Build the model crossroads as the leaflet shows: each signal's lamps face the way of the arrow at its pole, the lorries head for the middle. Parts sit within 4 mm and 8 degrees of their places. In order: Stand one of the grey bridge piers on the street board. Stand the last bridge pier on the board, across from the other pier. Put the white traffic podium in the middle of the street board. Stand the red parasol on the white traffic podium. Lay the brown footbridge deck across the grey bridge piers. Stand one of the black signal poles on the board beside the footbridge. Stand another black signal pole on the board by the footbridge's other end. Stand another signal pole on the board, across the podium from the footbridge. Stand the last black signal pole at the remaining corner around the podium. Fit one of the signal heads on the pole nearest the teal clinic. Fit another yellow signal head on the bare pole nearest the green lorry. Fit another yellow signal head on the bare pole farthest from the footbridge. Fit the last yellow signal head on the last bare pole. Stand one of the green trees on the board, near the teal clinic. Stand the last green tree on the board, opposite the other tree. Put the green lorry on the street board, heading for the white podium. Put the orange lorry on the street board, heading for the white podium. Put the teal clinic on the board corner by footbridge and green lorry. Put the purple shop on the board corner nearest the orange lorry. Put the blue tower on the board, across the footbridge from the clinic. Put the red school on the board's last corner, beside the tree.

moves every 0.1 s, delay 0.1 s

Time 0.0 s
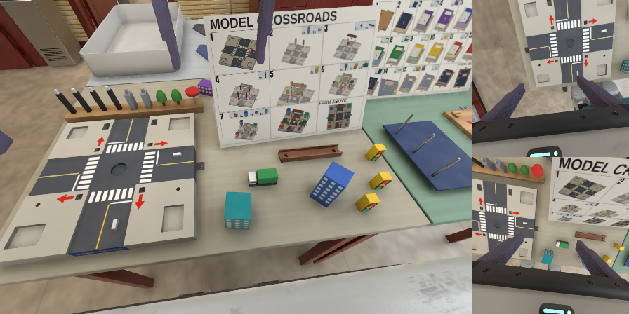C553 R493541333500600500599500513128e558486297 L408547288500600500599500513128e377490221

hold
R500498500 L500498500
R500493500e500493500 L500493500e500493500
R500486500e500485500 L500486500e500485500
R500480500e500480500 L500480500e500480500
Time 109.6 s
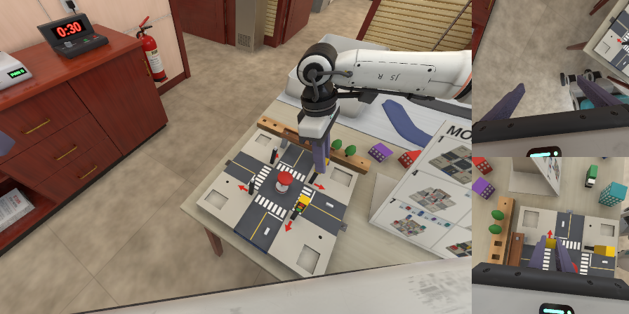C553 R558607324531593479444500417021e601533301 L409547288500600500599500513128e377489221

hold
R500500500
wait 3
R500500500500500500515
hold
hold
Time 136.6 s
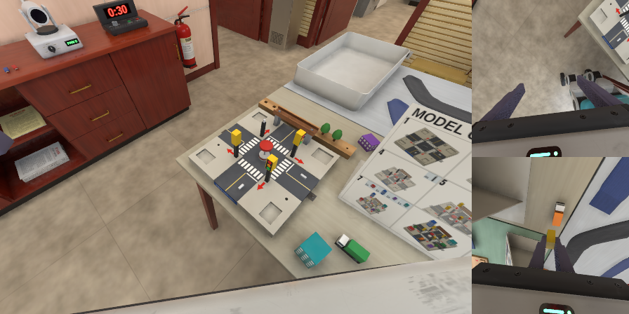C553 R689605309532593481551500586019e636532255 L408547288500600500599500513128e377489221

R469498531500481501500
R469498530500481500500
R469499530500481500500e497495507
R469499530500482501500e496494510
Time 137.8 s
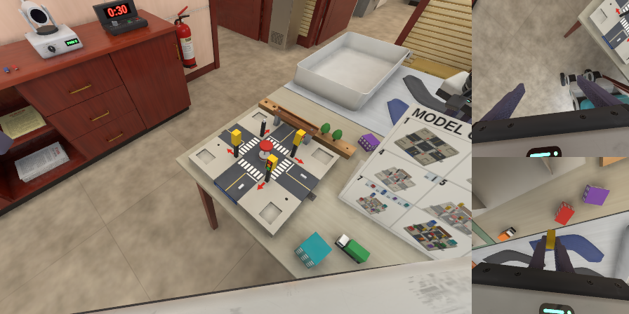C553 R648602350536593512466500594019e631527268 L408547288500600500599500513128e377489221

R469498531500481500500
R469498531500481500500
R469498530501481500500
R468498530501482500500
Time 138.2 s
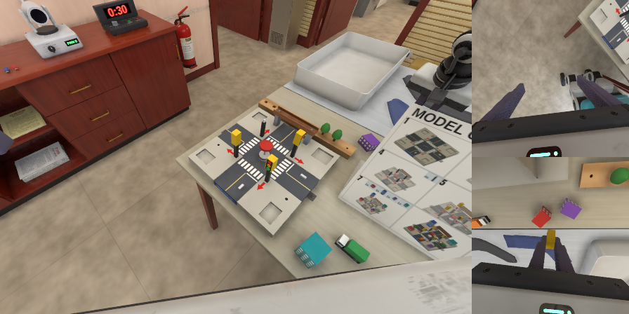C553 R634601364530593522440501580019e626526276 L408547288500600500599500513128e377489221

R468498528500482500500
R468498527500481500500e486496518
R466497525501481500500e487495515
R465497521501481501500
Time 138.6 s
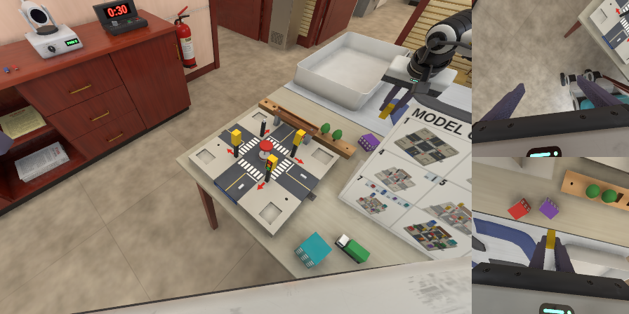C553 R619600376523593529420501559019e620525284 L408547288500600500599500513128e377489221

R464498518500481501500
R462498515500481500500
R461498511500481500500
R459497508501481500500
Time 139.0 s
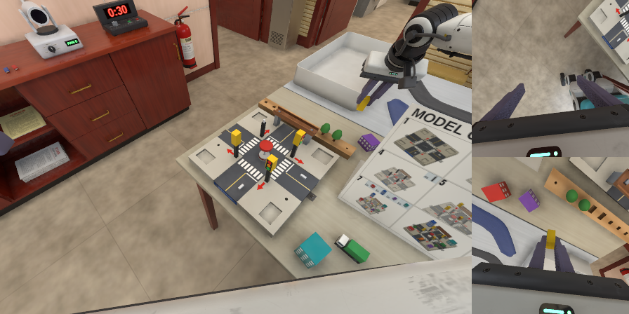C553 R603599385513593535406500533019e615525290 L408547288500600500599500513128e377489221

R457498504501482500500
R456499500500482500500
R455498497500481501500
R453498494500481501500
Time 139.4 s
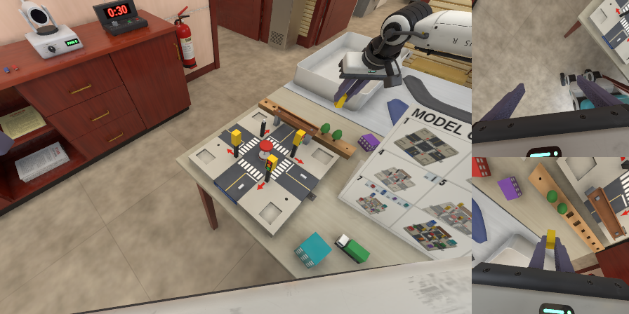C553 R584598387503593538400501505019e611525293 L408547288500600500599500513128e377489221

R452498491500481500500e492495506
R451497489500481500500
R452497489499481501500
R452498489499481501500
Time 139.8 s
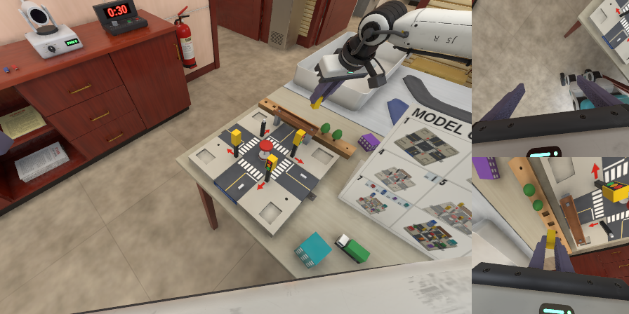C553 R563597383492593537403501476019e608523295 L408547288500600500599500513128e377489221

R452499489500481500500
R451499489500481500500
R452499489500482501500
R455499490500483501500
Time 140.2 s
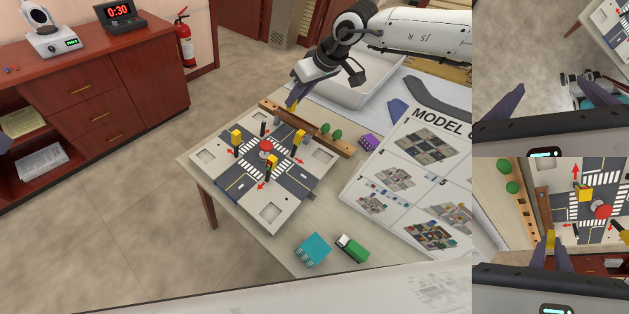C553 R541596378481593532414500449019e602524300 L408547288500600500599500513128e377489221

R462502491500485500500e482498510
R471505493500488500500e485499508
R483507496500493501500e492504505
R493509498
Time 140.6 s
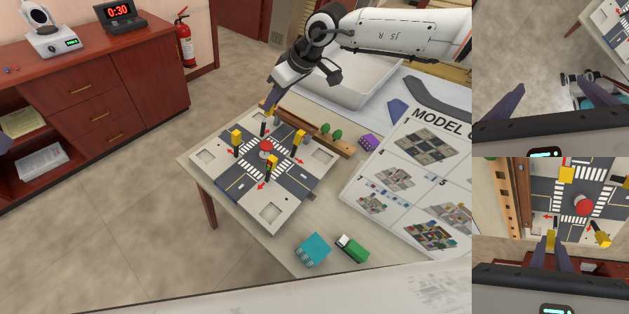C553 R524597374474593527428500430019e595524304 L408547288500600500599500513128e377489221

R499506500
R500502500
hold
hold
hold
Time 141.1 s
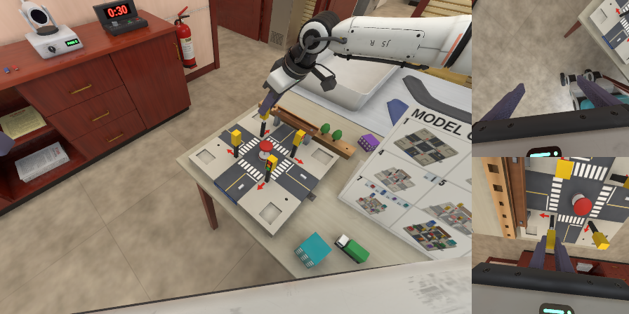C553 R522600374473593526430500429019e594526305 L408547288500600500599500513128e377489221

R501500500500500499500
R501500499
R501501499
R501503500
R500504500
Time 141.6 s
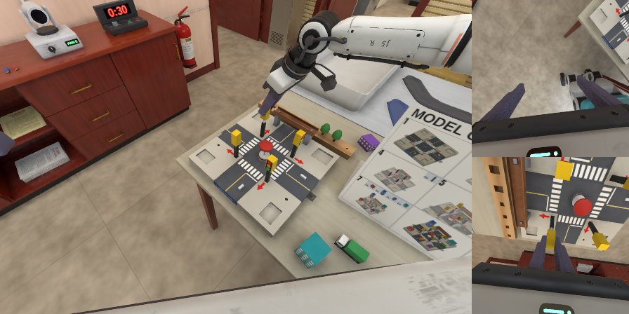C553 R523600374474593526430500429019e594525305 L408547288500600500599500513128e377489221

R499505500
R500505500
R500505500
R500504500
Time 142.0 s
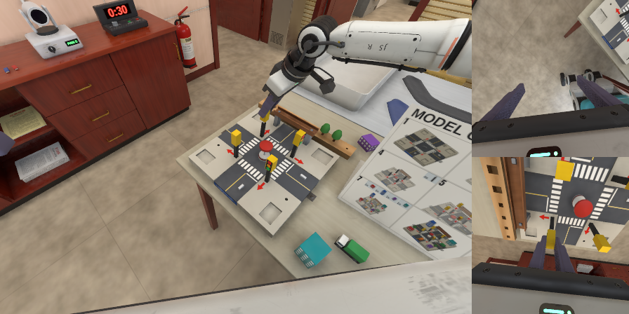C553 R523602374474593526430500429019e594526305 L408547288500600500599500513128e377489221

R500504500
R500505500
R500505500
hold
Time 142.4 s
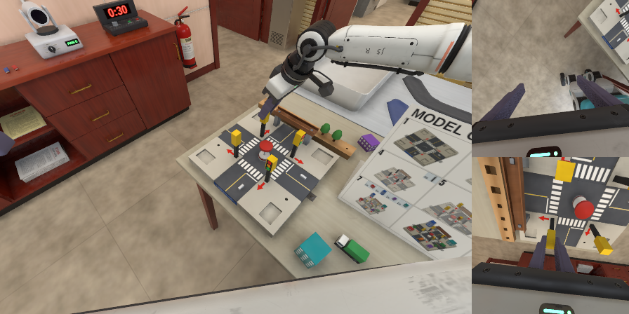C553 R523605374474593526430500429019e594527305 L408547288500600500599500513128e377489221

hold
hold
R500500500500500500515
hold
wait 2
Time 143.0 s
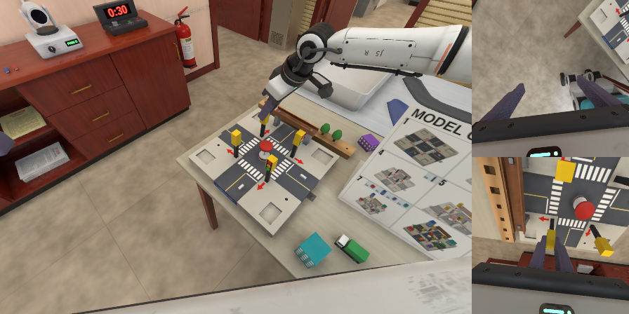C553 R523605374474593526430500429023e594528305 L408547288500600500599500513128e377489221

hold
hold
R500497500
R500490500
R504483500499499500500
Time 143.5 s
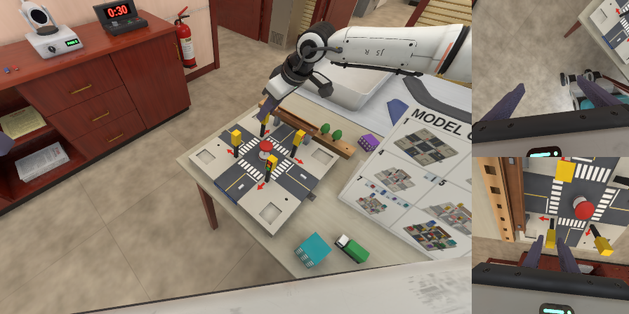C553 R523604373474593526430500429034e594528305 L408547288500600500599500513128e377489221

R511479500497497498500
R524483501495494495516
R540496501492489491500
R550505502491487488500
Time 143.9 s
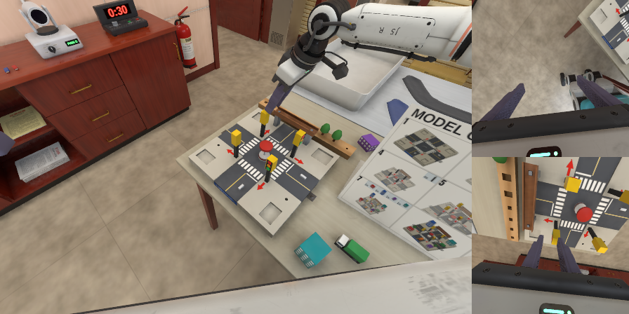C553 R531597374477595519435500424035e595525304 L408547288500600500599500513128e377489221

R553508501491487487500
R553509501491486487500
R552509502492486486500
R552511502493486485500
